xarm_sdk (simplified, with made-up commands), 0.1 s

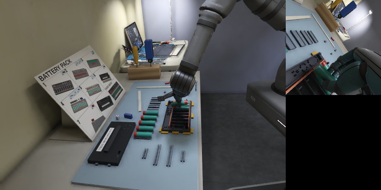R 416 -151 60, -11 -24 -97, -6 -97 24, 13, tips 13 26 104, 18 52 105, 3 52 106. Base. Camera 554 582 481, 0 -89 -45, -99 6 -12
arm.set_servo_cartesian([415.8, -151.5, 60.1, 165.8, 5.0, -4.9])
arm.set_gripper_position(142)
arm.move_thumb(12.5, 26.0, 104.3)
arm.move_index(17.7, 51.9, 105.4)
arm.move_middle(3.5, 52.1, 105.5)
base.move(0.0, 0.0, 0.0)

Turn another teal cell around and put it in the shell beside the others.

arm.set_servo_cartesian([411.4, -145.1, 49.8, 165.7, 6.1, -15.0])
arm.set_gripper_position(2)
arm.move_thumb(13.5, 38.0, 100.7)
arm.move_index(17.2, 43.6, 102.7)
arm.move_middle(3.5, 46.4, 103.0)
base.move(0.1, -0.1, 0.0)
